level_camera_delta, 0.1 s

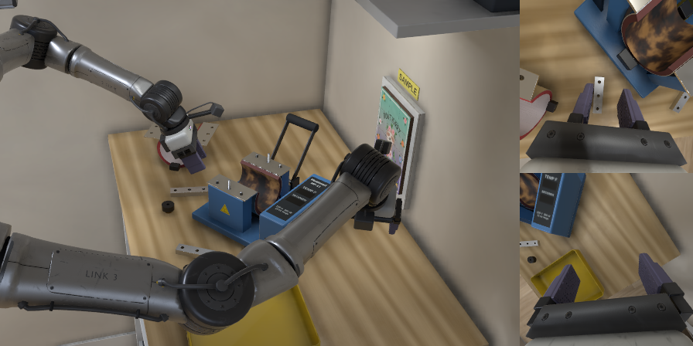R 198 769 1003, 8 88 47, 98 0 -17, 94. L -132 903 1390, 42 91 1, 3 0 -100, 40. Camera 1003, 1 56 83, 100 -2 0

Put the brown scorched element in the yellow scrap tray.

R501500500 L536468477499522499488
